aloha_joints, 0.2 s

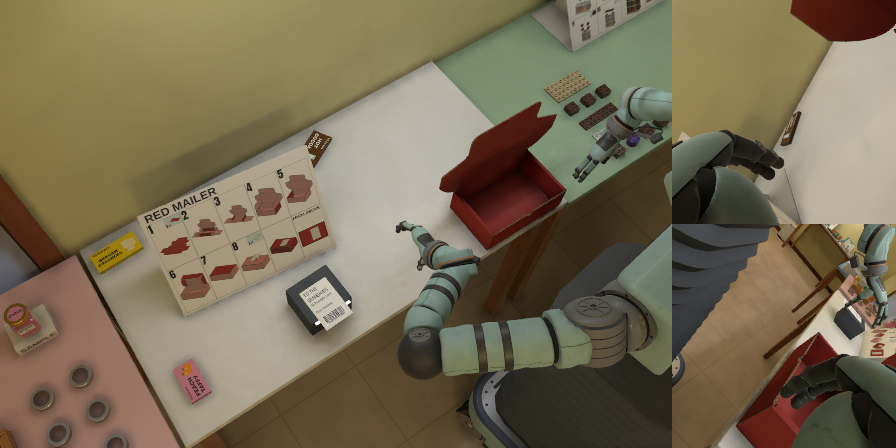R joints 15 70 -24 118 117 -74 -33, 342 -261 913, 1 0 -100, 9 100 0, 73, tips 12 -4 104, 18 82 105, 3 82 105. L joints 61 71 -86 122 25 -66 100, 481 234 915, 30 13 -94, -92 28 -26, 81, tips 13 11 103, 18 -89 104, 3 -89 105. Torso joints 298. Base. Camera 6 855 2404, 38 -31 -87, -66 -76 -1
[1.070, 1.238, -1.498, 2.137, 0.430, -1.152, 1.752, 1.00, 0.013, 0.011, 0.103, 0.018, -0.089, 0.104, 0.003, -0.089, 0.105, 0.255, 1.230, -0.412, 2.063, 2.039, -1.299, -0.580, 0.91, 0.012, -0.004, 0.104, 0.018, 0.082, 0.105, 0.003, 0.082, 0.105, 0.298, 0.000, 0.000, 0.000]

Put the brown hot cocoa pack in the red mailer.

[1.053, 1.255, -1.481, 2.143, 0.486, -1.251, 1.883, 1.00, 0.013, 0.010, 0.103, 0.018, -0.090, 0.105, 0.003, -0.089, 0.105, 0.255, 1.230, -0.412, 2.063, 2.040, -1.299, -0.579, 0.91, 0.012, -0.004, 0.104, 0.018, 0.083, 0.105, 0.003, 0.083, 0.105, 0.297, 0.000, 0.000, 0.000]
